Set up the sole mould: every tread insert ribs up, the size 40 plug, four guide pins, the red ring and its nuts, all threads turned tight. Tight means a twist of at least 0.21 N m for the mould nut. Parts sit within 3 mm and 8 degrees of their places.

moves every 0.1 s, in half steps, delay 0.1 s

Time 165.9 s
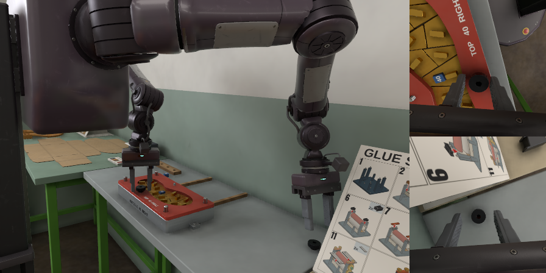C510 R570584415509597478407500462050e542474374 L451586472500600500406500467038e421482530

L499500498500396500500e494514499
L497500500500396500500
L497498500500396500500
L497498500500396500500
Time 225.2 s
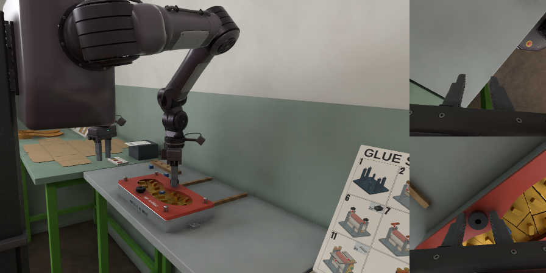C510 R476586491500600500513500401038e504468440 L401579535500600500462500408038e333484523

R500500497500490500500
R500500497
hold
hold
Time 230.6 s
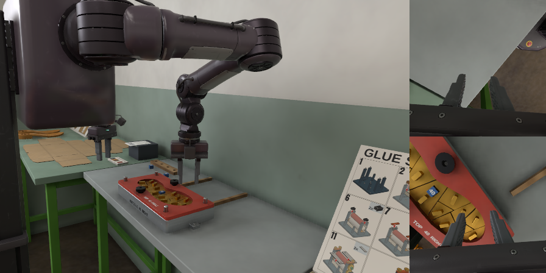C510 R490578468500600500600500509038e527480411 L402579535500600500461500408038e333483523

R556498410
R556502410
R556502410500498500500
R549502420
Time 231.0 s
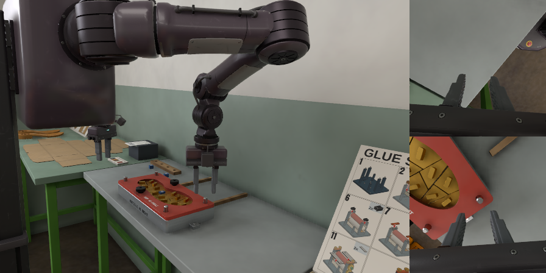C510 R503577448500600500600500510038e532477388 L401579535501600500462500408038e333483523

R539504433
R527504453
R516502472
R506500488
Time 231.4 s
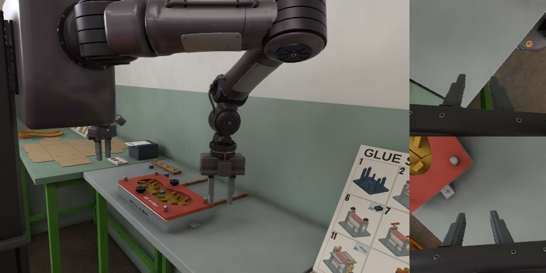C510 R512578434500600500599500510038e531477370 L401579534501600500462500408038e333483523

hold
hold
hold
hold
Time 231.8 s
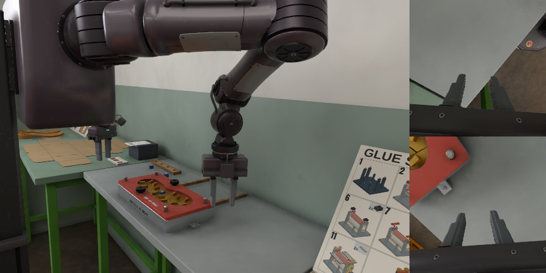C510 R513578432500600500599500510038e531477368 L401579535501600500462500408038e333483523

hold
hold
R500500497
hold
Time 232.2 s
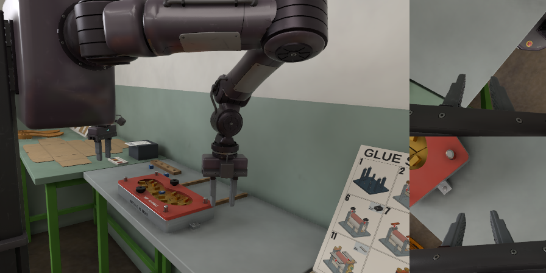C510 R513578432500600500599500510038e531477368 L401579535501600500462500408038e333483523

hold
hold
hold
hold
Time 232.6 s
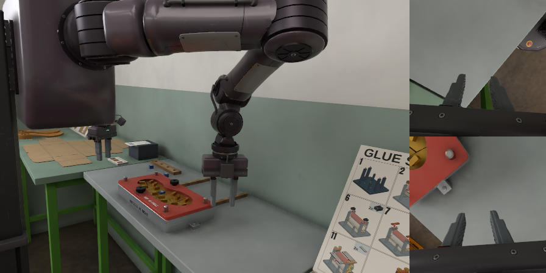C510 R513578432500600500599500510038e531477368 L401579535501600500462500408038e333483523

done
